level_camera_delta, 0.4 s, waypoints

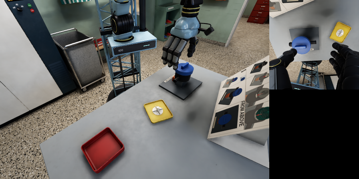R 201 296 536, 0 100 -1, -82 0 -57, 115, tips 0 -71 176, 30 68 178, 0 68 178, -30 68 178. Camera 505, -4 67 74, 100 6 0

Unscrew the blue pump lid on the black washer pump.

R546491528500567499501t500500500i500500500m500500500r500500500
